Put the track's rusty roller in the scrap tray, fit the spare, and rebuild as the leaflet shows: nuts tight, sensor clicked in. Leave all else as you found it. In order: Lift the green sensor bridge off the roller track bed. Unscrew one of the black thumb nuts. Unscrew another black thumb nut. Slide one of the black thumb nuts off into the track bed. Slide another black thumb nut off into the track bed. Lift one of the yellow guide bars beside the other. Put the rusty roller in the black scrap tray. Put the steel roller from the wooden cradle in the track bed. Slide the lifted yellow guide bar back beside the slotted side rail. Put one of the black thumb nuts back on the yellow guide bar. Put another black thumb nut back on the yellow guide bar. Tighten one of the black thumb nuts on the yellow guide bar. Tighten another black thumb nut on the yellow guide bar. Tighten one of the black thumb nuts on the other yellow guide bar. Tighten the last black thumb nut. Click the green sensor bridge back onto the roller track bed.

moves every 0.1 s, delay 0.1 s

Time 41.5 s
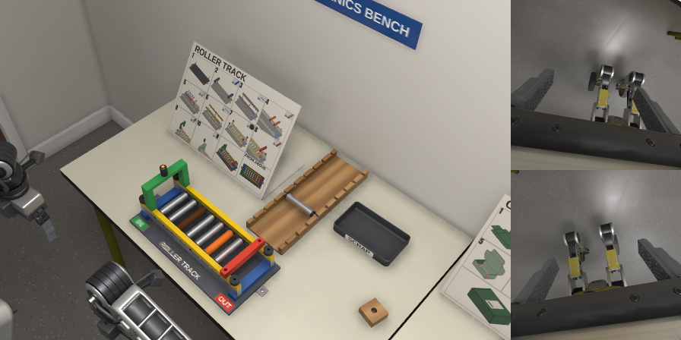C548 R438755362500600500583500444110e486733320 L376744422500600500583500445110e314722406

hold
R500498500 L500498500
R500493500e500493500 L500493500e500493500
R500486500e500486500 L500486500e499486500
R500481500e500481500 L500481500e500481500
R500476500e499478500 L500476500e501479499
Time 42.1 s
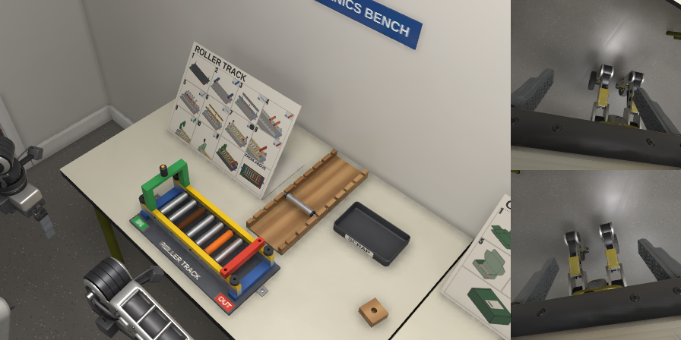C548 R438750362500600500583500444110e486728320 L376738422500600500583500445110e314716406

R500476500e499478500 L500476500e502478499
R499478500e499480500 L500479500e501480500
R500482500e500481500 L500482500e500482501
R500482500e501481500 L500481500e500481501
R500479500e500480500 L500479500e500479500
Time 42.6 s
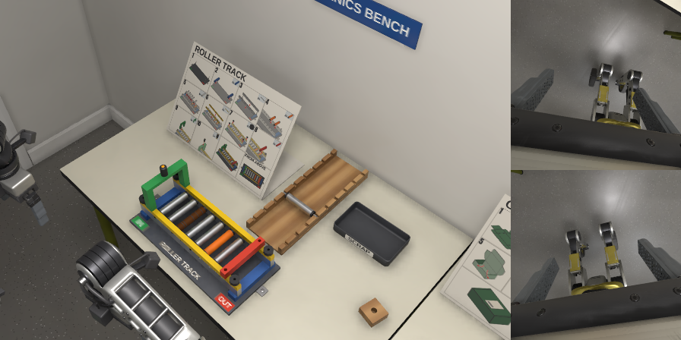C548 R438739362500600500583500444110e486719320 L376727422500600500583500444110e314708406

R500478500e500479500 L500479500e500479499
R500480500e500480500 L500480500e500480500
R500482500e501481500 L500481500e500480500
R500481500e500480500 L500481500e500480500
R500480500e500480500 L500480500e500480500
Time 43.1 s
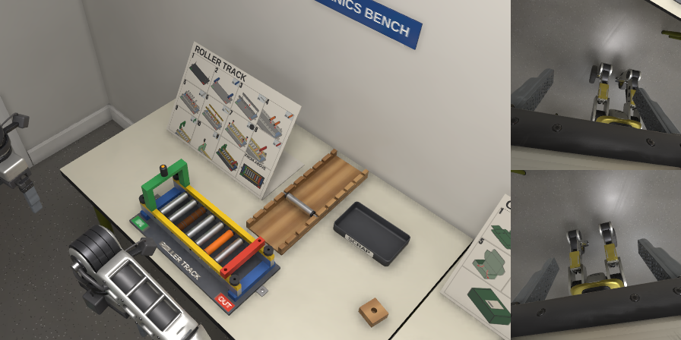C548 R438727362500600500583500444110e486705320 L376715422500600500583500444110e314694405

R500480500e500480500 L500480500e500480500
R500484500e501482500 L500484500e499482501
R500490500e502486499 L500491500e497486501
hold
hold
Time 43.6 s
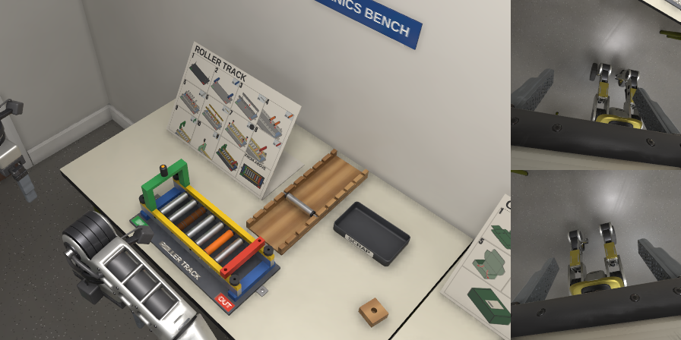C548 R438720362500600500583500444110e487697320 L376708422500600500583500445110e313686406

L500499500
hold
hold
B501500500
B508500500
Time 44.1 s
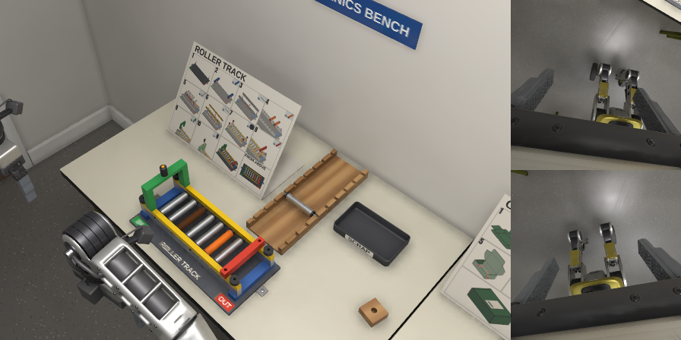C548 R438720362500600500583500444110e486698320 L376708422500600500583500445110e314686406

B519500500
B531500500
B542500500
B550500500
B557500500
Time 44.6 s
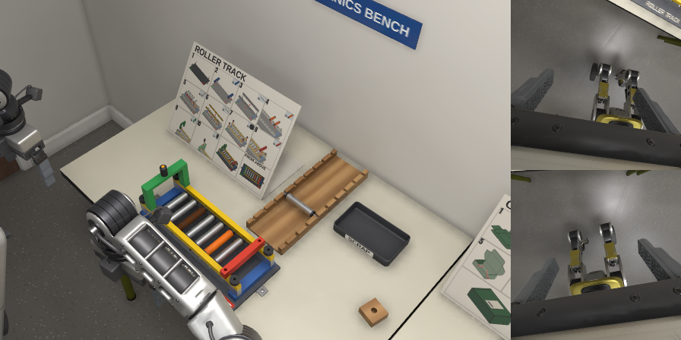C548 R446720375500600500583500444110e493697330 L384708434500600500583500444110e320686416

B562500500
B565500500
B564500500
B562500500
B558500499
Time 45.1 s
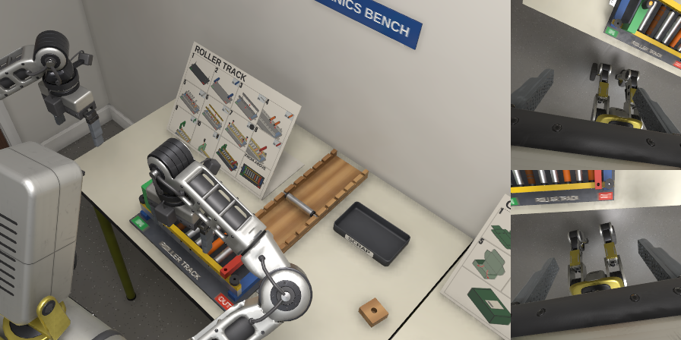C548 R467720406500600500583500444110e516697364 L405708466500600500583500445110e343686450

B552500499
B543500500
B533500500
L499499499 B522500500
B511500500
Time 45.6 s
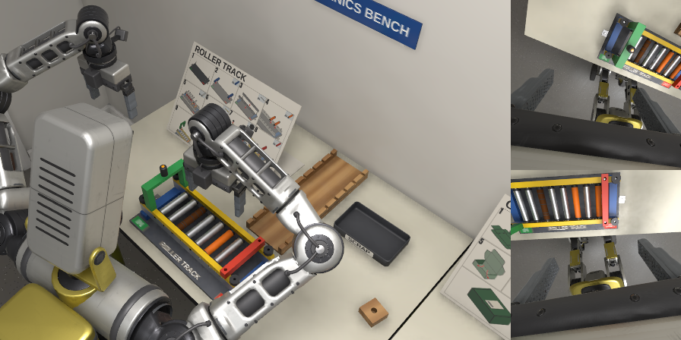C548 R480720425500600500583500444110e528697382 L418708485500600500583500444110e355686468

hold
hold
hold
hold
hold
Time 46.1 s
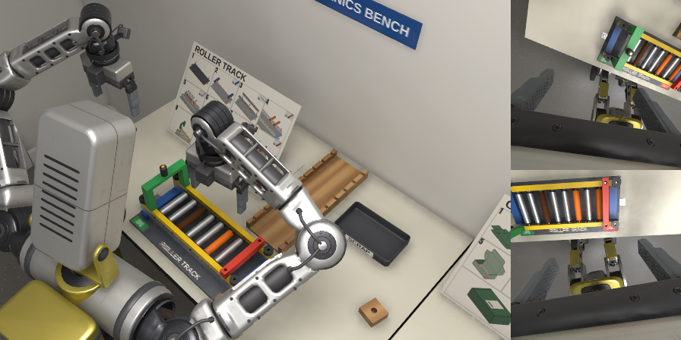C548 R480720425500600500583500444110e528697382 L418708485500600500583500444110e356686468

hold
R502507500500501500460e502499495 L503506498500501500460e499498498
R504517500500502500460e505498489 L508513497500502500460e499497497
R507529500500503500460e508497483 L514522495500503500460e502500501
R510538501500504500460e509498480 L518530492500504500472e505505505
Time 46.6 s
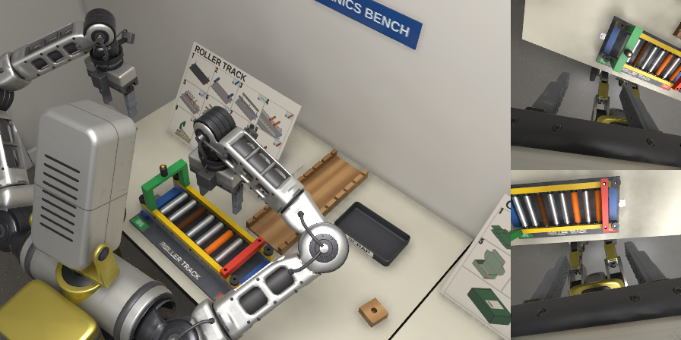C548 R481725425500600500582500443069e529697380 L420712484500600500582500443070e355685468

R512545501500505500466e511508484 L521537491500505500500e508508508
R512548501500505500500e512519490 L523541491500505500500e511509509
R512550501500505500500e512524493 L525541491500505500500e514508509
R512550501501505500500e511524493 L524540490500505500500e516508508
R511546501501505500500 L522537491500505499500e515508508
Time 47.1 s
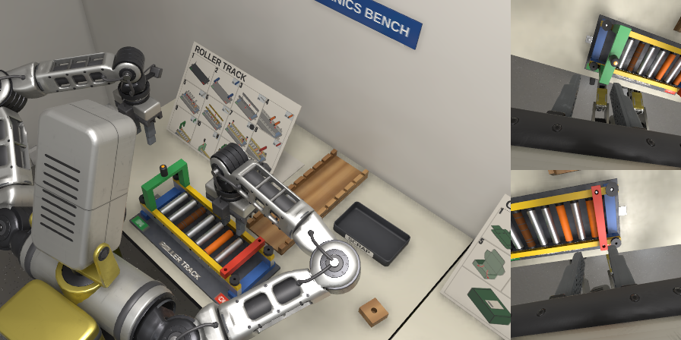C548 R488753426500600500576500435034e536706373 L434735479499600500576501435042e363690473

R510540501500504500500 L518533492500504499500e515511509
R508530501500503500500 L513524494500503500500e512510507
R505519500500502500500 L509515496500502500500
R502508500 L504506498
hold
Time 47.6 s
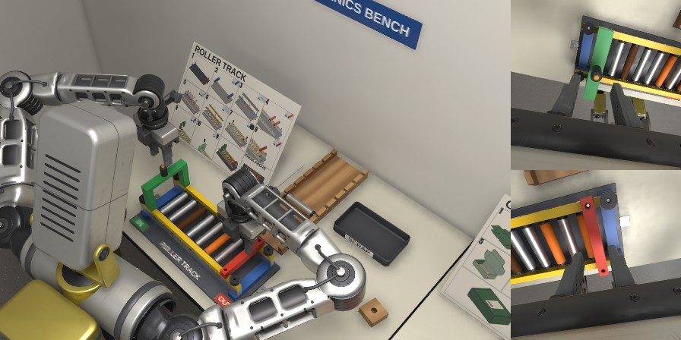C548 R492768426500600500572500431034e539713371 L440746476500600500572501431042e368694476

R500500500 L500500500
hold
R500501500 L500501500
R500508500 L500506501
R501516499 L500513501500501500500
R501523499 L500522500
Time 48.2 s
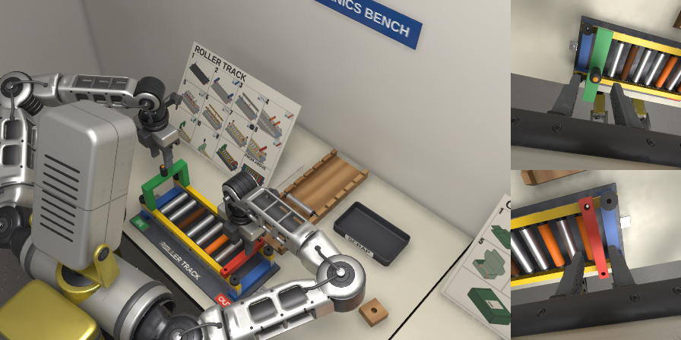C548 R492771426500600500572500431034e539715371 L440749476500600500572500431042e368695476

R500527500 L500529499
R500523500 L500528500
R500515500 L500523501
R500507500 L500517500
L500512500e500502501
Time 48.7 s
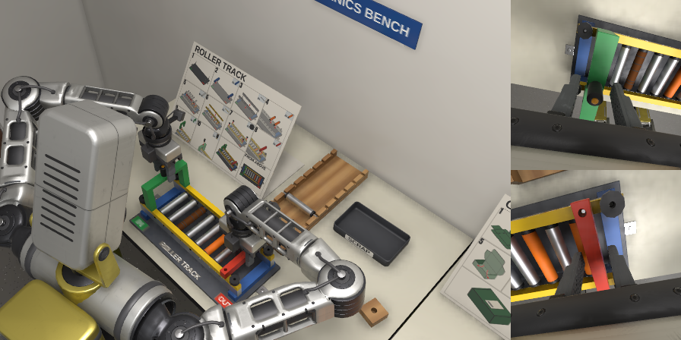C548 R492781426500600500572500431034e539719372 L440762476500600500572500430042e369700479

L500506500
hold
hold
R500500500500500500475 L500500500500500500477
hold
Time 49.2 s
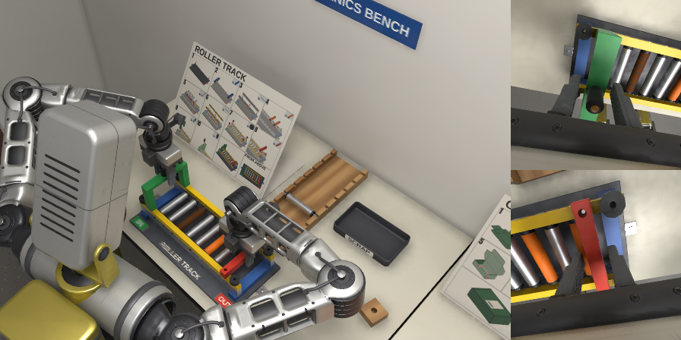C548 R492781426500600500572500431034e539720372 L440764476500600500572500430041e369700479

hold
hold
hold
L500500500500500500493
L500500500500500500504
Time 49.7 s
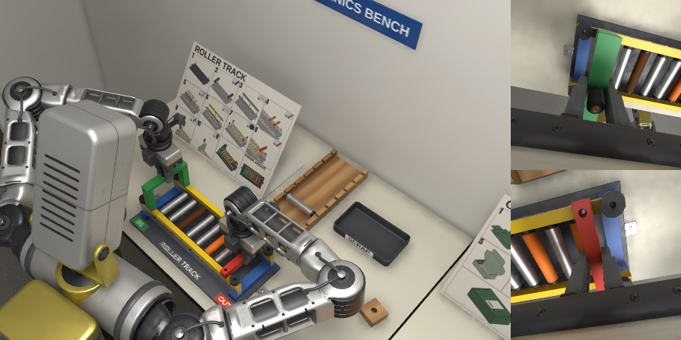C548 R492781426500600500572500431017e539720372 L440764476500600500572500430023e369700479

hold
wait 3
R500492500 L500492500
R501483499 L499484501
R507479493 L496479509
R515481484 L492480519
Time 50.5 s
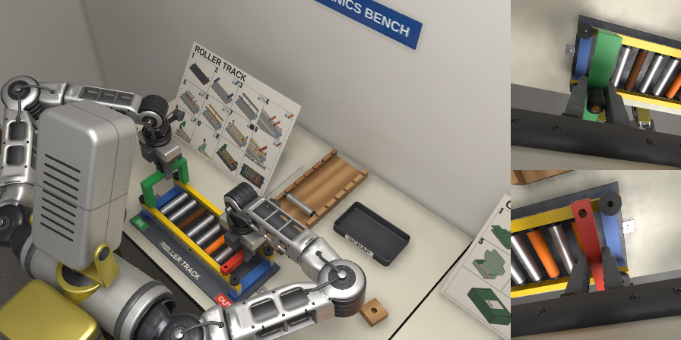C548 R493775425500600500572500431017e540717370 L440759478500600500572500430023e368699478

R526491474 L487489533
R534501466e508503448 L482500543e484506500
R538506463 L480506548
R537507464 L480508547
R529516471 L484517536
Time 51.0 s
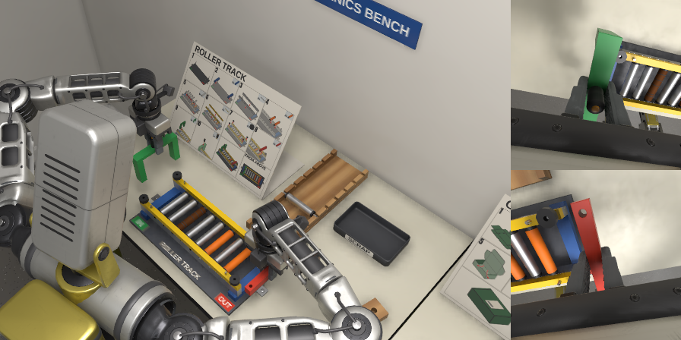C548 R509774409500600500572500431017e543719349 L431757497500600500572500430023e362701478

R519527481 L490528523500500500500
R509538491 L496539511
R503544498 L499544504e501514504
R500538500 L500537500
R500527500 L501525499
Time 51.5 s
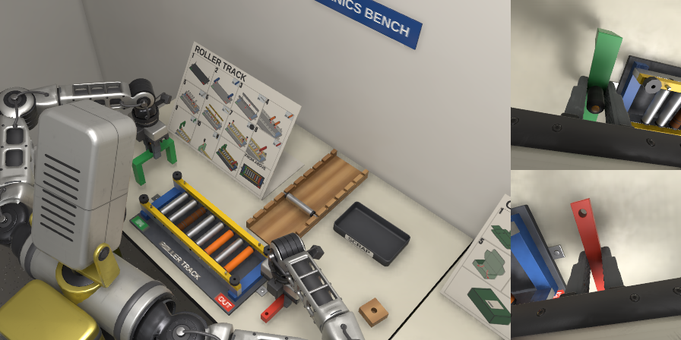C548 R516794402500600500572500431017e543727337 L427777506500600500572500430023e361710481

R500517500 L501516499
R500511500 L500511500
R500505500 L500505500
hold
hold
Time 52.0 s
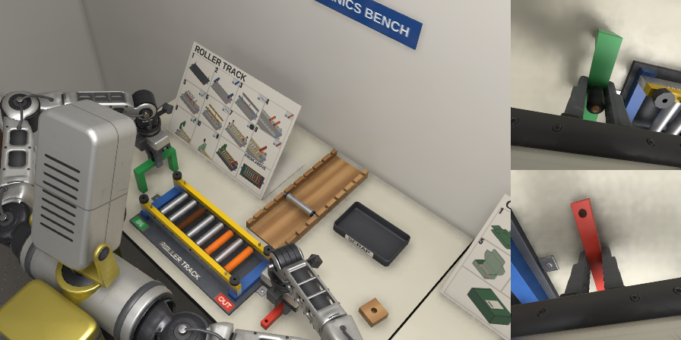C548 R516800402500600500572500431017e543729337 L427783506500600500572500430023e361713481

hold
R500500500500500500517 L500500500500500500519
hold
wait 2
R500499500 L500499500
R500493500 L500493500
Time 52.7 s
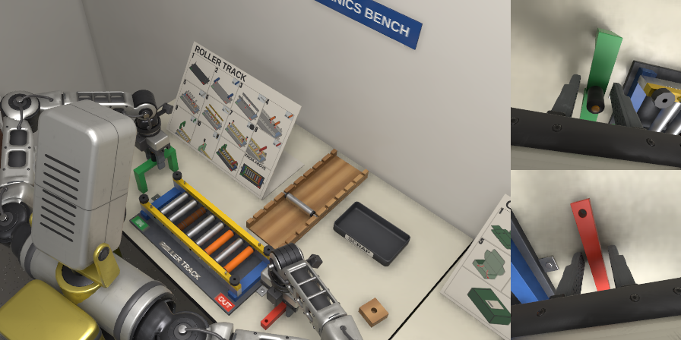C548 R516800402500600500572500431034e543729337 L427783506500600500572500430042e361713481

R500483500 L500484500
R500470500e499488496 L500473500e499495499
R499460500500501500497e499485496 L501465499500500500490e499485496
R499458502e499485500 L505469495500502500500
R499462504500504500500e500488503 L511479490500504500500
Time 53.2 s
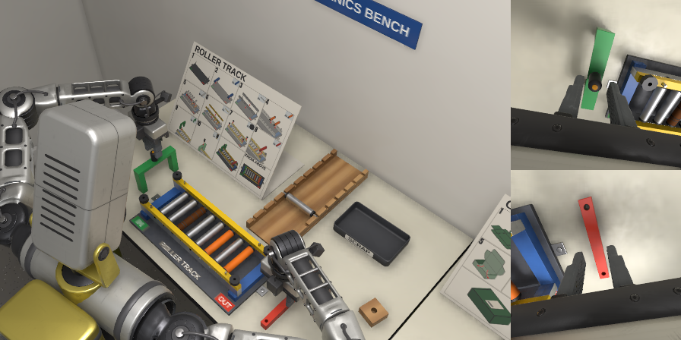C548 R516783403500600500572500430031e543723336 L428769505500600500571500430032e361707480

R498474508500518500500 L521496483500507500500
R497488510500533500500 L530509476500510500500
R497496513500542500500 L532516473500512500500
R496498515500546501500 L528516476500511500500
R495498517500547501500e501494519 L518519485500507500500
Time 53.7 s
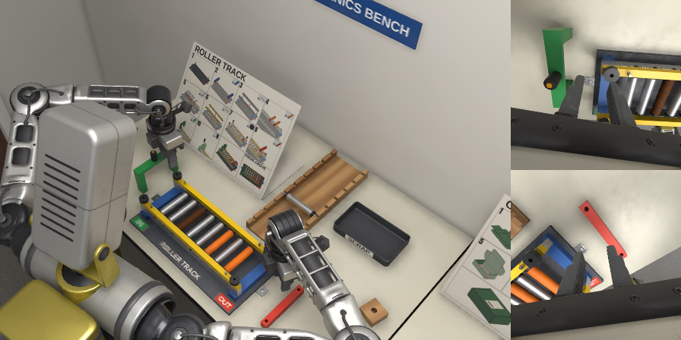C548 R514775409500600500519500402031e543720342 L443772493500600500557500418032e372707481

R495498517500547500500e500493521 L508521493
R495498517500548500500e499494521 L502519498
R495498517500548500500 L500514500
R495498517500548500500 L500507500
R494498517500547500500 L500502500
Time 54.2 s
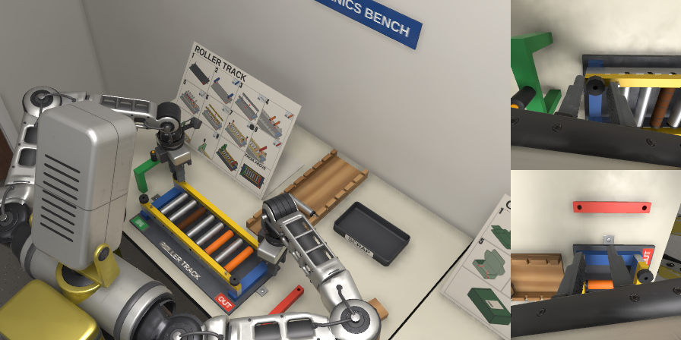C548 R512774417500600500442500418031e543718351 L445780492500600500555500417032e375710482

R495498517501547500500
R495498517501548500500e497494517
R495498517500548500500e496493519
R495498517500547500500e496494518
R496500514500543500500e497496513
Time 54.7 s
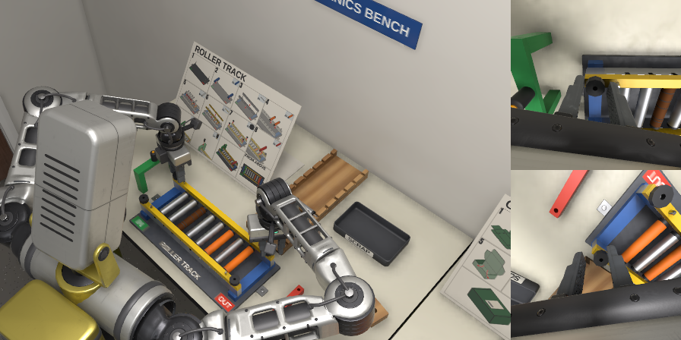C548 R509773426500600500400500494031e542715361 L445780492500600500555500417032e375710482

R497502511500536500500
R498509508500522500500
R499516504500509500500
R499517502501503500500
R500514500
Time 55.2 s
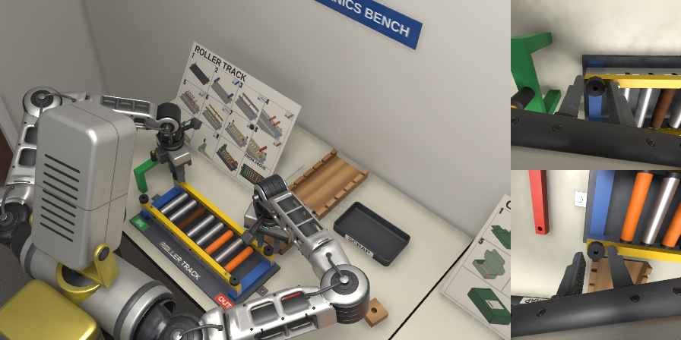C548 R507779431500600500408500539031e540716367 L445780492500600500555500417032e375710482

R500507500
R500502500
hold
hold
hold
R500500499499500500483 L499500500500500500482
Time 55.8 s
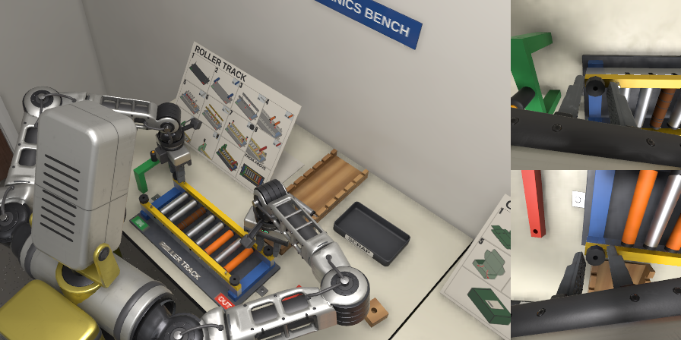C548 R507780431500600501408499539031e541717367 L445780492500600500556500417032e375710482

hold
hold
hold
R500500500500496499500 L500499500500496500500
R500500500500477499500 L500499500500477500500
R500500500500456500500 L500499500500456500500e502492498
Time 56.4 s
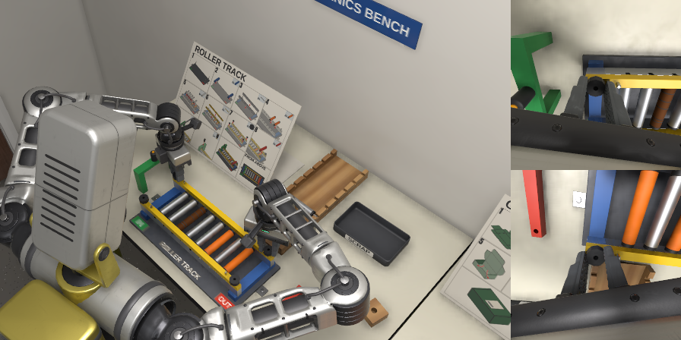C548 R507780431500600500406500533023e541717367 L445780492500600500561500421024e375710482

R500500500500446500500 L500499500500446500500
R500500500500445500500e500499500 L500499499500445500500
R500500500500445500500 L500499499500445500500
R500500500500444500500 L500499499500445500500
R500500500500444500500 L500499499500445500500e502493498
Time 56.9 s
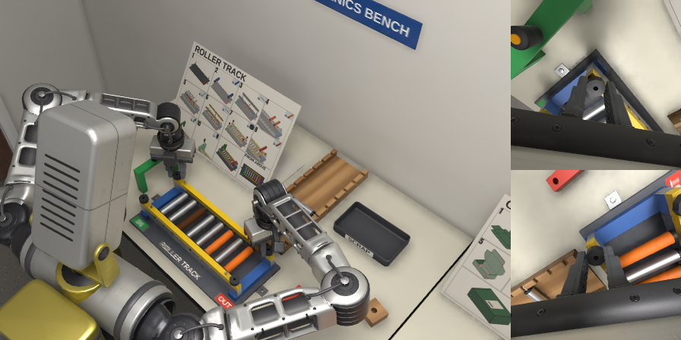C548 R507780431500600500415500447023e541718367 L444780492500600500600500498024e375707482

R500500500500445500500 L501499499500445500500
R500500500500445500500 L501499499500445500500
R500500500500445500500e500500500 L501499499500445500500e503491497
R500500500500444500500 L501499499500444500500
R500500500500444500500 L501499500500444500500
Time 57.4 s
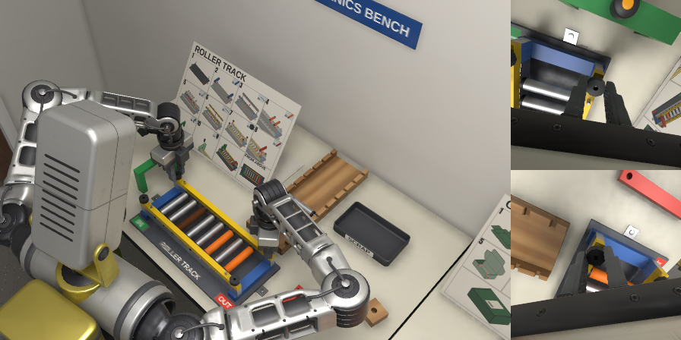C548 R507780431500600500514500401023e541719367 L444780492500600500543500590024e377703480

R500500500500445500500 L501499500500445499500
R500500500500445500500e500499500 L501499500500445499500e500500500
R500500500500444500500 L501499500500445500500
R500500500500444500500 L501499500500445500500
R500500500500445500500 L501499501500445500500e500502501
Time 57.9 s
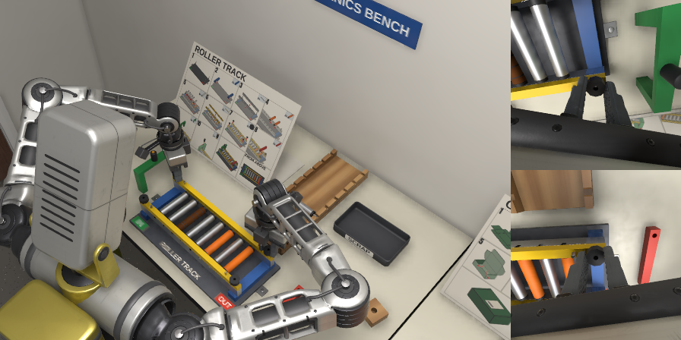C548 R507780431500600500593500463023e541720367 L444780491500600499444500583024e377701480

R500500500500449500500 L501499501501444500500
R500500500500468500500 L501499501501444500500
R500500500500488500500 L501499501501445500500e500503501
L501499501500445500500
L500499501500445500500
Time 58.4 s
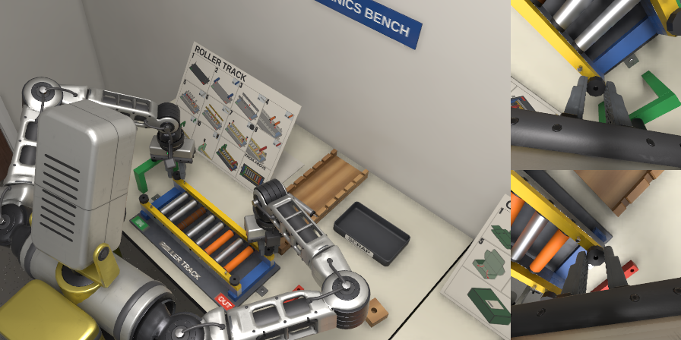C548 R507780431500600500598500522023e541721367 L444780491500600500400500503024e377702480

L500499501500445500500e500500500
L500499501500444500500
L500499501500444501500
L500499501500449501500
L500499501500468500500
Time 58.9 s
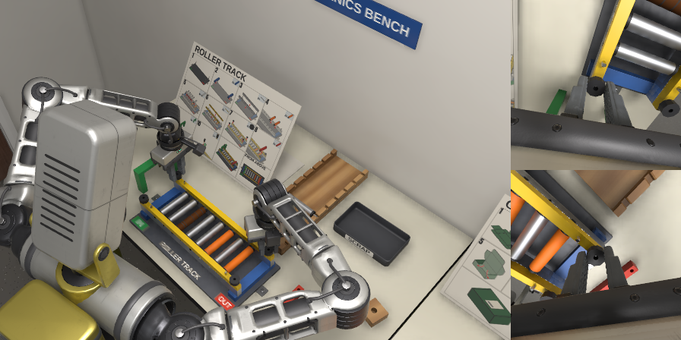C548 R507780431500600500598500522023e541721367 L445780491500600500447500415024e378701480

L500499501500488500500
hold
hold
R500500500500500500514 L500499500500500500514
R500500500500500500509 L500499500500500500508
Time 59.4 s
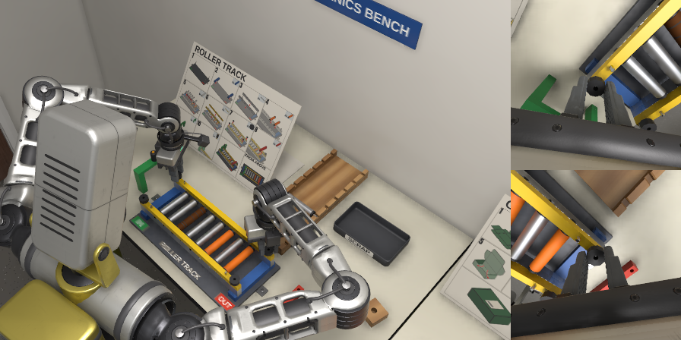C548 R507780431500600500598500522023e541721367 L445780491500600500474500404027e378700479

L499500500
hold
R500500500500504500500 L499501500500504500500
R500500500500523500500 L500500500500523500500
R500500500500542500500e500495499 L500500500500543500500
